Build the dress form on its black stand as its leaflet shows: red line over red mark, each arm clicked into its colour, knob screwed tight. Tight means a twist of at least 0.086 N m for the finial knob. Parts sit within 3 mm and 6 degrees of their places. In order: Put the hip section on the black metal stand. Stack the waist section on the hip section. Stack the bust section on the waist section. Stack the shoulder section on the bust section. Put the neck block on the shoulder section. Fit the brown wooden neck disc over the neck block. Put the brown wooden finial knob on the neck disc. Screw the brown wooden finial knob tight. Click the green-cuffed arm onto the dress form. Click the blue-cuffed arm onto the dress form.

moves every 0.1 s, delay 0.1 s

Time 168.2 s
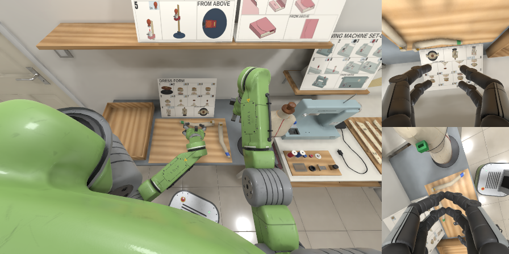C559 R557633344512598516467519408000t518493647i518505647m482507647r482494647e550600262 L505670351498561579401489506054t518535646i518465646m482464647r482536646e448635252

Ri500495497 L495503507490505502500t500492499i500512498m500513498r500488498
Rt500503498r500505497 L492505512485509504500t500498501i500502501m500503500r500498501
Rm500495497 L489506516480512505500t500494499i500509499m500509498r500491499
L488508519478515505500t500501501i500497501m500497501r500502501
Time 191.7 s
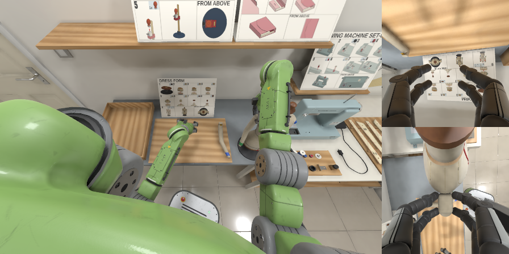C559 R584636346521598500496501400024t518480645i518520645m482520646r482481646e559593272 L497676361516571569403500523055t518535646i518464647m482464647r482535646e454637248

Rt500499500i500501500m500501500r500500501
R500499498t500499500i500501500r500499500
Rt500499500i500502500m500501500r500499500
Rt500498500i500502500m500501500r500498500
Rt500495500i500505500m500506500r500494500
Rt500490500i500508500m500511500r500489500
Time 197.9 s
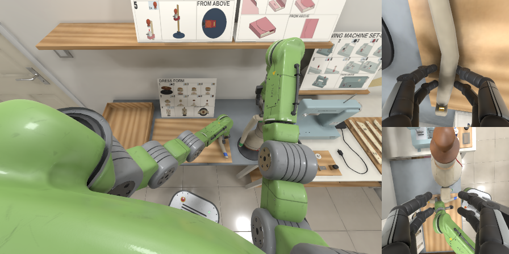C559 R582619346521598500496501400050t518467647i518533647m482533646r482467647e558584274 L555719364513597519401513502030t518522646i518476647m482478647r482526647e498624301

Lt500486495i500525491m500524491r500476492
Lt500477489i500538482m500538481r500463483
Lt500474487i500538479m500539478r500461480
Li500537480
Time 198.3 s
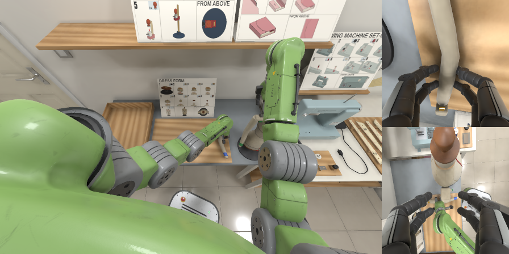C559 R582619346521598500496501400050t518467647i518533647m482533646r482467647e558583274 L555719364513597520401513502024t518520646i518480646m482481646r482523646e498624301

Lt500474487m500537479
Li500536481
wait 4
L498499498
hold
hold
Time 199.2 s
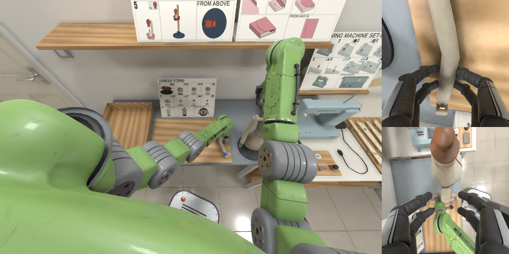C559 R582619346521598500496501400050t518467647i518533647m482533646r482467647e558583274 L555719364513597520401513502024t518520646i518480646m482481646r482523646e498624301

hold
R497501501501507501500t500501500i500499500m500499500r500501500 L499489499500500500500
R495503504501515502500 L499478499502501499500
R493505507502521503500 L501469499509503496500
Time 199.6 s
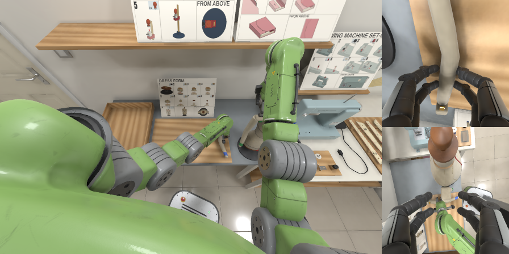C559 R581620347520598499488501401049t518468647i518533647m482533646r482467647e558584274 L554716364513597520401513503024t518520646i518480646m482481646r482523646e497625300

R491506508502526503500 L500466498517506493500
R490506508502528503500 L500466497522507491500
R490505509502528503500e502500515 L500469497524508490500
R491506509502528503500 L501470498525508490500
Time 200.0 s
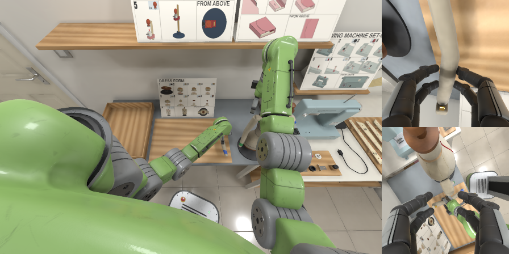C559 R578623351514599494452502413048t518468647i518532647m482532646r482468647e558584280 L555702364526587542404521515023t518520646i518480646m482481646r482523646e486633286

R491507509501528502500e502497513 L502471498526507491500
R492507509501528502500e501497514 L503471499527506491500e486510484
R491506510500528502500 L503471499528506492500
R491506509500528501500 L503471498528505492500
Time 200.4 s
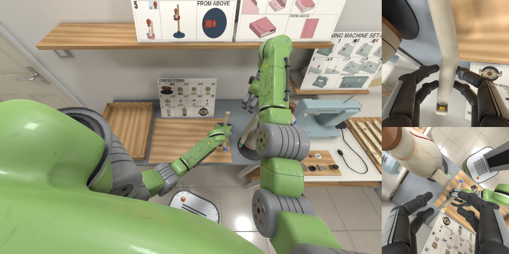C559 R574626355508599490420500441048t518468647i518532647m482532646r482468647e559583286 L557689365541562567409524533023t518520646i518480646m482481646r482523646e474639274

R491507508500527501500 L503473497528504493500
R492506508499526501500 L505473498527504493500
R493505507499524501500e502490511 L506475499525503494500e496507497
R493505507499523501500 L506479499522502495500
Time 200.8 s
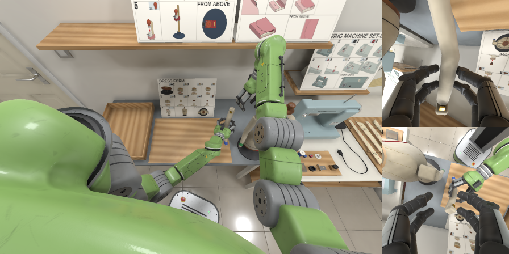C559 R570629360502599486403499477048t518468647i518532647m482532646r482468647e560584293 L558677365549528582413516547023t518520646i518480646m482481646r482523646e468643267

R494505506499521500500e501495510 L507482499521502495500e501505501
R494504506498520500500 L507485500521501495500
R492505507498523500500 L507495500521500496500
R492506508497526499500 L508506500520500496500
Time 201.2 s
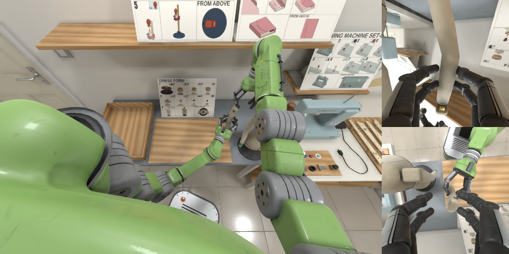C559 R567631363497598483400498509048t518468647i518532647m482532646r482468647e560580297 L561669366551499586414506551023t518520646i518480646m482481646r482523646e469645268

R493510506497522499500e501496511 L507509498515501496500e517497512
R495511504498516500500 L505505498508501497500e517496512
R497510501499510500500 L502502499504500499500e511495507
R499505499 L500499498e505497504
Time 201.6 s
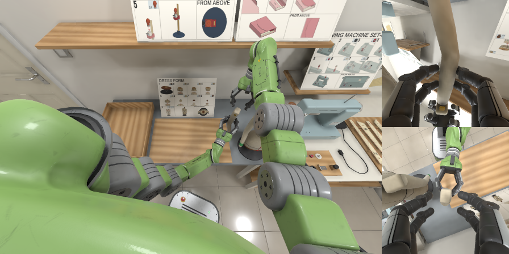C559 R564636366492598480407500538048t518468647i518532647m482532646r482468647e560580301 L563672365551481584415500552023t518520646i518480646m482481646r482523646e476644273

R499503497 L499499498500500500500
L499499499
hold
hold
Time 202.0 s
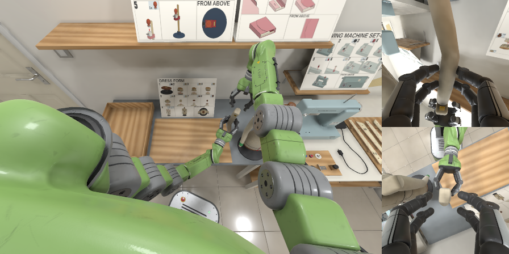C559 R564637366492598480408500539048t518468647i518532647m482532646r482468647e560581302 L563672365551481584415500552023t518520646i518480646m482481646r482523646e477644274

hold
hold
hold
hold
R499499496
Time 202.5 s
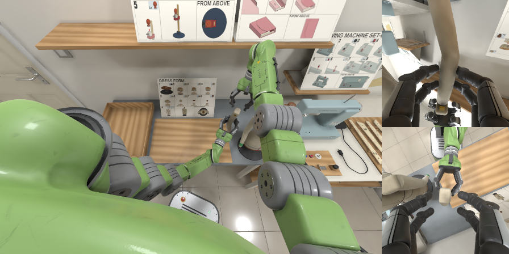C559 R564637366492598480408500539048t518468647i518532647m482532646r482468647e560581301 L563672365551481584415500552023t518520646i518480646m482481646r482523646e477644274

hold
hold
hold
R502505497501504504500
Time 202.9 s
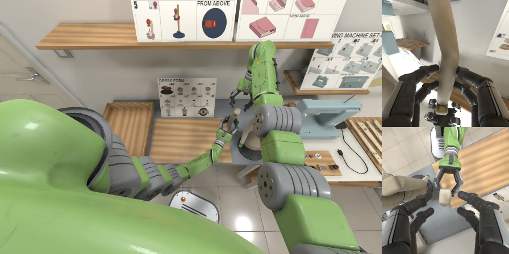C559 R564637366492598480408500539048t518468647i518532647m482532646r482468647e560581301 L563672365551481584415500552023t518520646i518480646m482481646r482523646e477644274

R504512495501507508500
R502517494501506507500 Lt500474486i500535482m500537480r500461479
R499518494501504504500
R497515495
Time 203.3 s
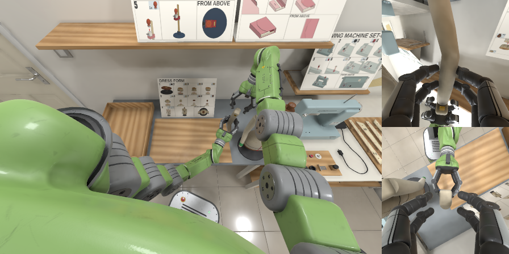C559 R565642365483597482411493546048t518468647i518532647m482532646r482468647e563587300 L563672365551481584415500552023t518520646i518480646m482481646r482522646e477644274

R497511495
hold
R498501498
hold
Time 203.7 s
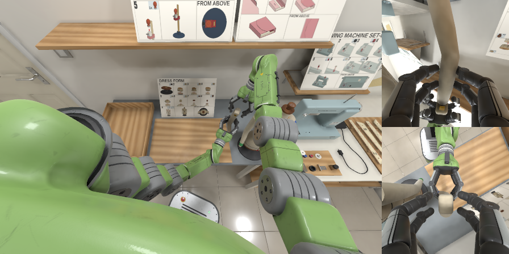C559 R564647364481597483412492547048t518468647i518532647m482532646r482468647e563591298 L563672365551481584415500552023t518520645i518480646m482481646r482522646e477644274

R500499498t500506500i500495500m500495500r500505500
hold
Rt500506500i500495500m500495500r500505500
Rt500506500i500495500m500495500r500505500
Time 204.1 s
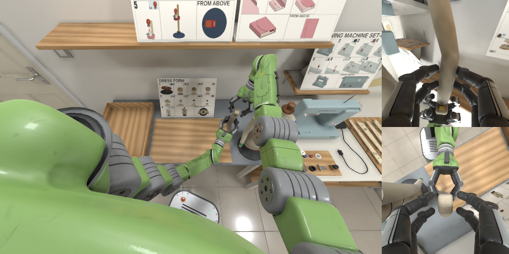C559 R564647364481597483412492547041t518472647i518529647m482529646r482471647e563591298 L563672365551481584415500552023t518520645i518480646m482481646r482522646e477644274

Rt500506500i500495500m500495500r500505500
Rt500506500i500495500m500495500r500505500
Rt500506500i500495500m500495500r500505500
Rt500501500i500495500m500495500r500505500
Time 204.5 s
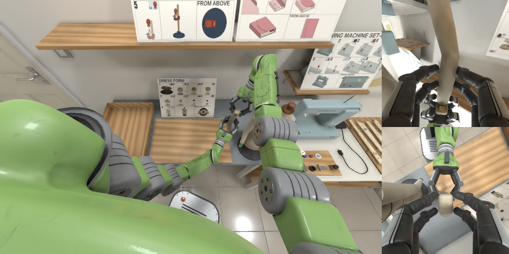C559 R564647364481597483412492547029t518479647i518524647m482524646r482476647e563591298 L563672365551481584415500552023t518520645i518480646m482481646r482522646e477644274

Ri500499500m500501500r500505500
Rt500504499i500497499m500498499r500502499
Rt500514495i500484494m500485495r500515494
Rt500523490i500470487m500470487r500528487
Rt500528486i500462480m500462481r500536481
hold
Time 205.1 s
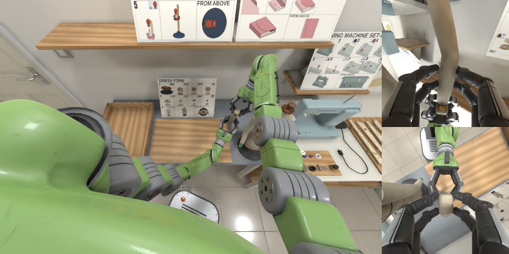C559 R564647364481597483412492547024t518482646i518521646m482521646r482481646e563591298 L563672365551481584415500552024t518520645i518480646m482481646r482523646e477644274

hold
Rr500534482
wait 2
Lt500486495i500519493m500520492r500479492
Lt501500500i500501500m500501500r500499500
Lt500501500i500499500m500499500r500501500
Lt500501500i500499500m500499500r500501500
Lt500501500i500499500m500499500r500501500
Lt500502500i500498500m500498500r500502500
Lt500510500i500490500m500489500r500509500
Lt500511500i500489500m500487500r500510500
Lt500508500i500492500m500490500r500507500
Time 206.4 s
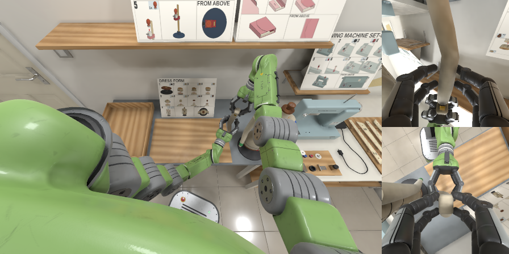C559 R564647364481597483412492547023t518482646i518521646m482521646r482481646e563591298 L563672365551481584415500552034t519525646i518475647m482476647r482527646e477644274

Lm500496500r500502500
Li500499500
Lt500500501
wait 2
L494501489
L487503479
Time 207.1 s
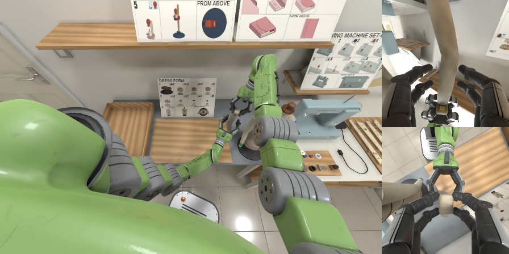C559 R564647364481597483412492547023t518482646i518521646m482521646r482481646e563591298 L563672365551481584415500552050t519533647i518467647m482467647r482533646e477644274

L482506470
R500498498501501500500 L479506465
R507495503505503497500 L478507465
R515492509511507493500 L481506469
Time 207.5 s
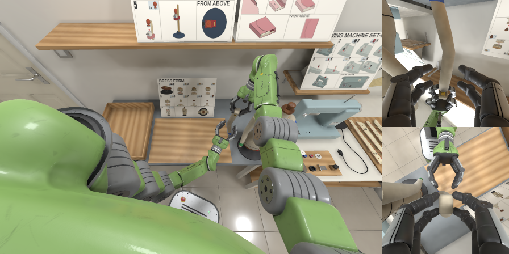C559 R564647364481597483412491547023t518482646i518521646m482521646r482481646e563592298 L556674354551481584415500552050t519533647i518467647m482467647r482533646e468646266

R522489515517511491500 L488504479
R528486518521513490500 L494502488
R531484520523514490500
R533485520522514491500
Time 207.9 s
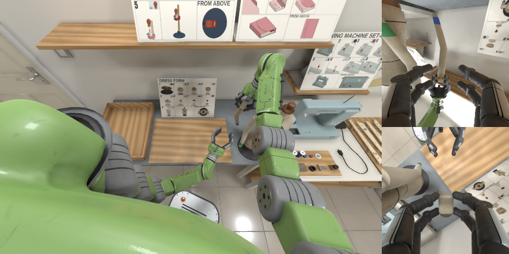C559 R574643371493599508419490558023t518482646i518521646m482521646r482481646e564600293 L551676345551481584415500552050t519533647i518467647m482467647r482533646e461647262

R537484518521515493500
R541483515519516495500
R545482509514516498500
R548483503509516500500
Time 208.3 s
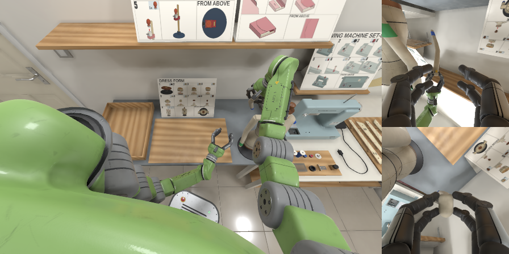C559 R590636381508593537432478570023t519482646i518521646m482521646r482481646e567608288 L550676345551481584415500552050t519533647i518467647m482467647r482533646e461647262

R549484496505516502500
R548486490502515503500
R547486483501515503500
R544488476500515503500
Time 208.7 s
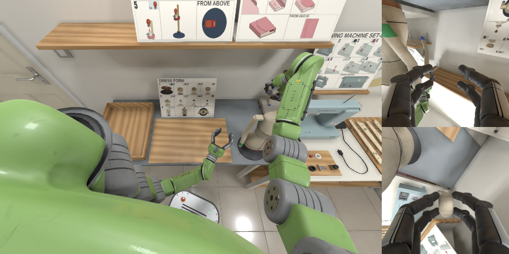C559 R611629380515590542450470582023t519482646i518521646m482521646r482481646e576605288 L550676345551481584415500552050t519533647i518467647m482467647r482533646e461647262

R540491469497515507500
R536493464494515512500
R530495461489514516500
R525498459486513519500
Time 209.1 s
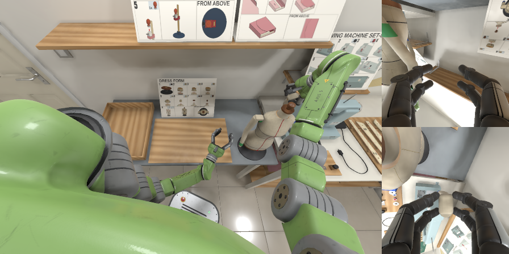C559 R629626368514593535474470592023t519482646i518521646m482521646r482481646e586601285 L550676345551481584415500552050t519533647i518467647m482467647r482533646e461647262

R520500459484512519500
R517501461483511519500
R513502467484509516500
R509504474487507512500
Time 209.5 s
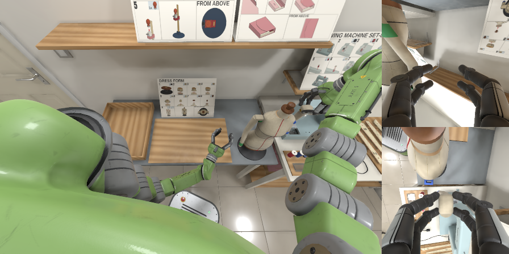C559 R639626350491599512498487599023t519482646i518521646m482521646r482481646e598587284 L550676345551481584415500552050t519533647i518467647m482467647r482533646e460647262

R503505484493504507500
R499503494
R497502498
hold
